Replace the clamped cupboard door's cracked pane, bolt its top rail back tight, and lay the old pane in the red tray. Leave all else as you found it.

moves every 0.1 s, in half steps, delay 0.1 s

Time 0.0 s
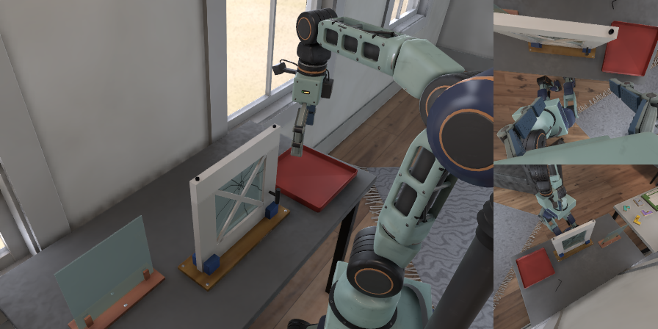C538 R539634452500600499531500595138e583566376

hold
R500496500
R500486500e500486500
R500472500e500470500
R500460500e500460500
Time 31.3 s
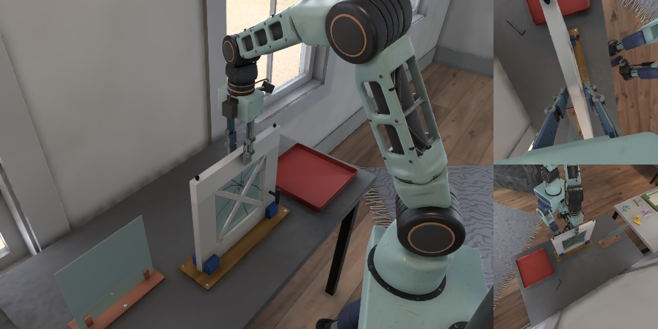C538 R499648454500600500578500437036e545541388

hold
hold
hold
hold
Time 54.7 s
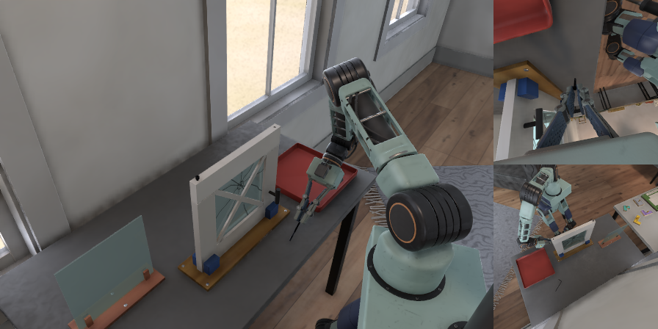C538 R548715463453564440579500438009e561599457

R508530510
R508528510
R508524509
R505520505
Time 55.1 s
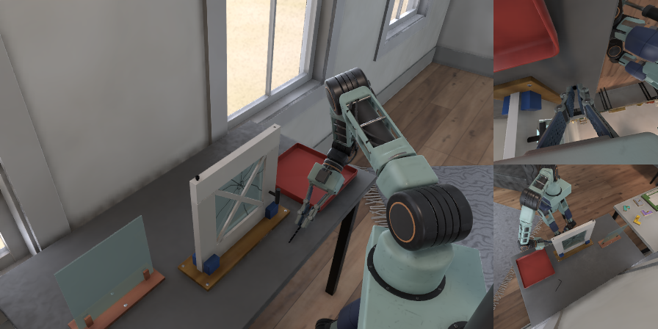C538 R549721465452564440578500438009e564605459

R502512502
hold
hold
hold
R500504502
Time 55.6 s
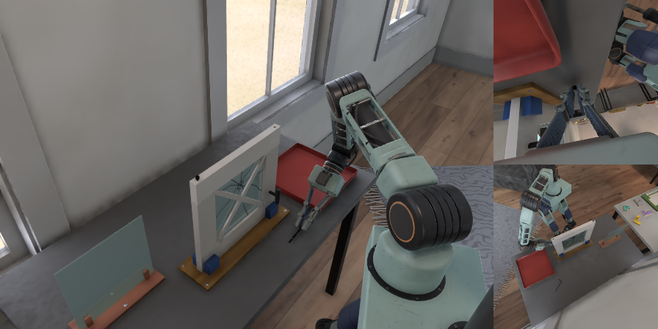C538 R550722465452564440578500438009e564606459

R500506502
R500508502
R502510502
R502510500
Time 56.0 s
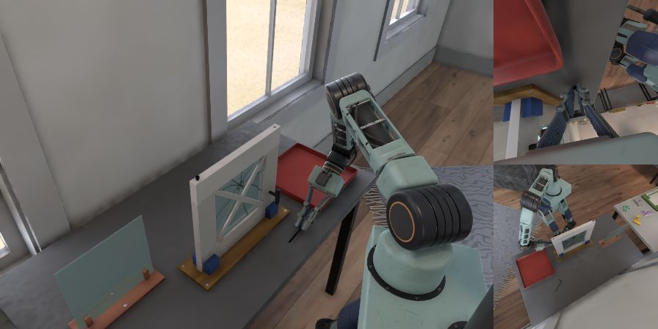C538 R550724466452564440578500438009e564608460

R500510500
R500510500
R500500500
hold
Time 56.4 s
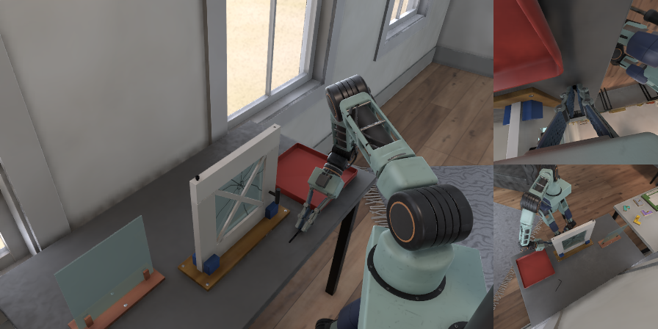C538 R550725466452564440578500438009e565609460

hold
hold
hold
hold
R500500500500500500513
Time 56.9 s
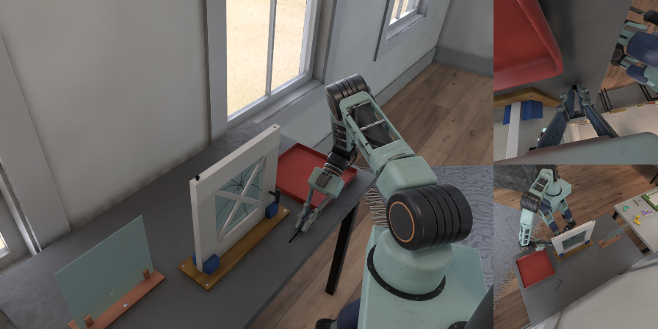C538 R550725466452564440578500438009e564608460

hold
hold
hold
hold
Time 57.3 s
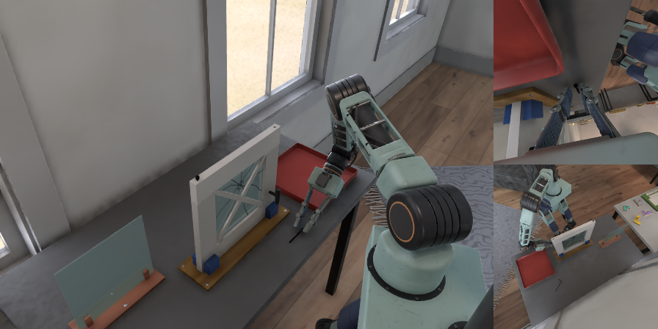C538 R550724466452564440578500438022e564608460

hold
hold
R500492500
R500480500502500500500
R498458500505500497500
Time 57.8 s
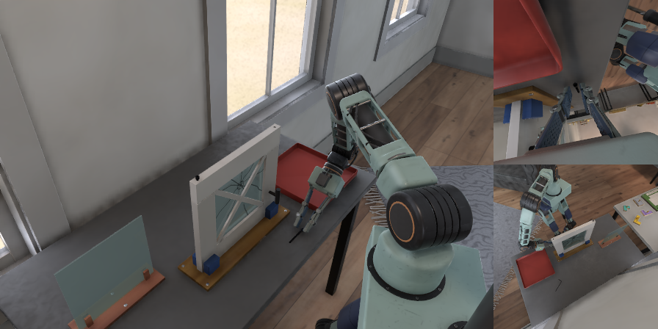C538 R550722466452565440578500438022e564606459

R496440501509500492500
R494420499514498489500
R491406498519498484500
R491398498521500483500
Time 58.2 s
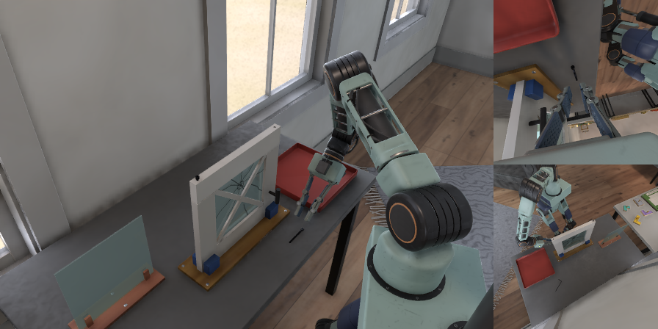C538 R549706466459575448578500438022e558585451

R491400498521500483500
R492400500520500481500
R492398500520498481500e473404404
R492400500520498481500e480414400
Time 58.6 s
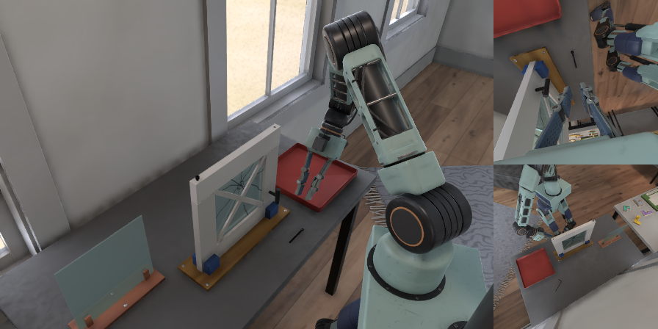C538 R547683465470588462578500438022e552561431

R490400500520500481500e494420397
R489398498521500483500e506426396
R491398498521500483500
R492398500520500481500
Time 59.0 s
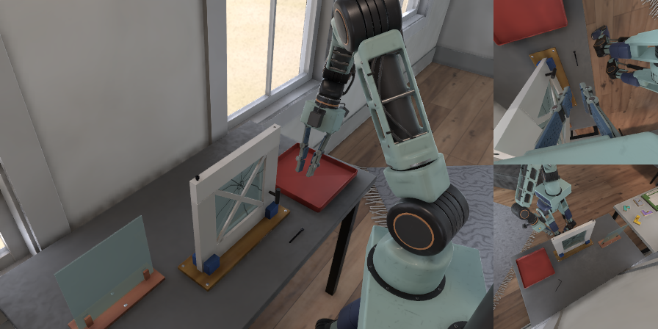C538 R545661465482596478578501438022e553544408

R490400500520500481500
R479404496520500481500
R463410492521500483504
R440432486515498486500
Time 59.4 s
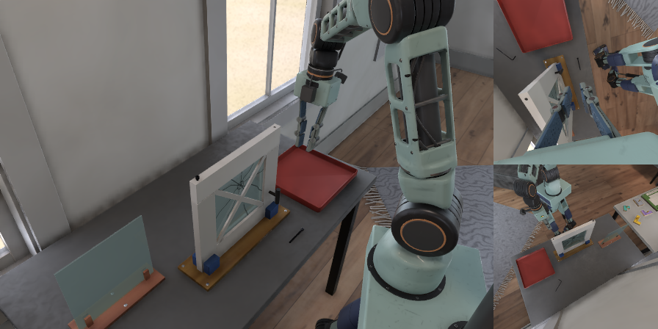C538 R541640464495600495578501438024e563535389

R419454483510498490507
R403482478
R398500475502500498504
R403508476
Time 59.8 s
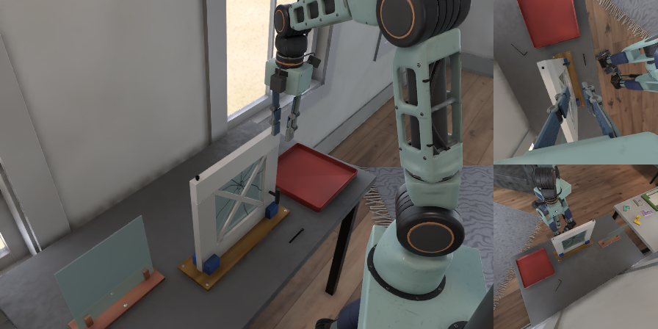C538 R521634459501600500579500438035e558535385

R405508478
R416508479498500502500
R431506484498500502503
R454504487
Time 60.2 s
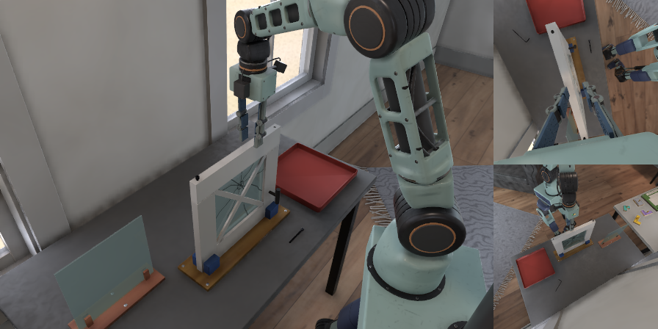C538 R503636455501600500579499438038e549539385

R474502491
R487502497
hold
R500500502
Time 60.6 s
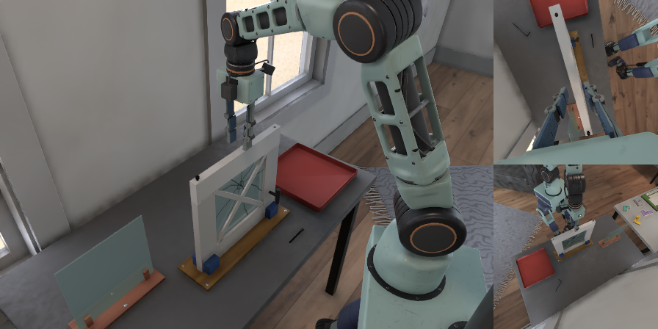C538 R499636454500600500579500438038e547540385

hold
hold
hold
R502510500
R502522500500502500500
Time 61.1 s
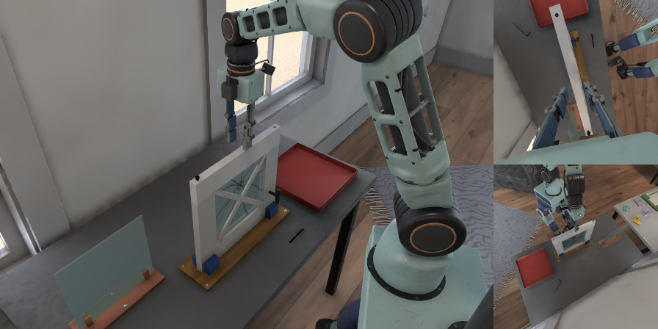C538 R499636454500600500579500438038e547540385

R500540500
R500550500500502500500
R500544500
R500528500
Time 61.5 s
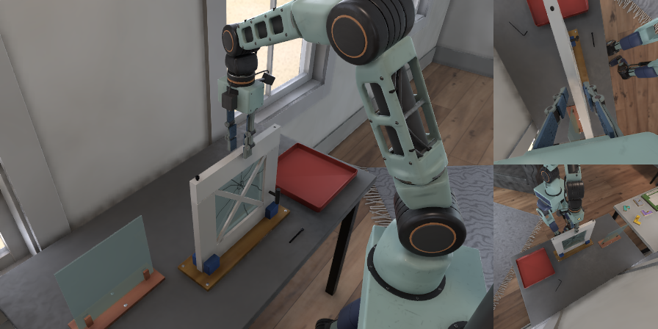C538 R500645454500600500578500437038e544541387

R500514500
hold
hold
R500500500500500500462
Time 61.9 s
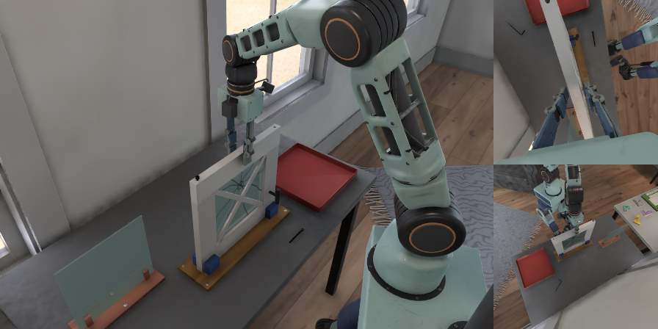C538 R499648454500600500578500437038e543542387

hold
hold
hold
hold
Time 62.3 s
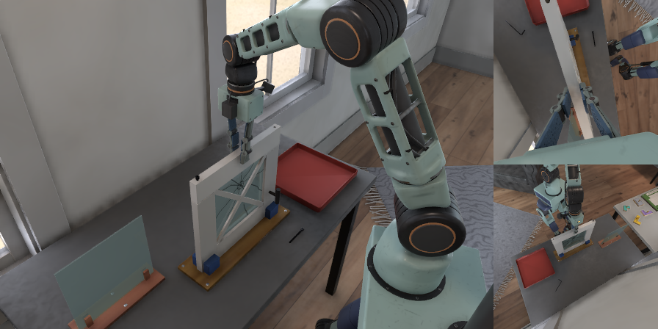C538 R499648454500600500578500437021e543542387

hold
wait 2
R500496500
R500492500
R500490500
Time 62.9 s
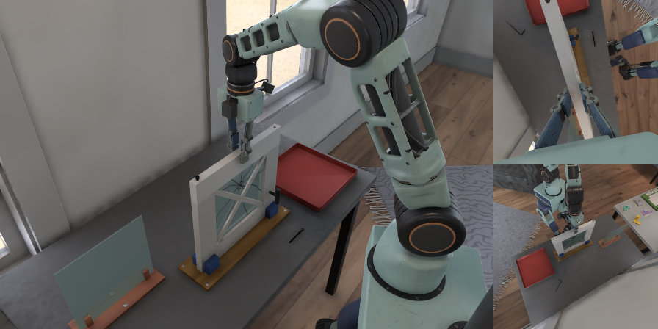C538 R499648454500600500578500437021e543542387

R502488500
R502488500
hold
hold
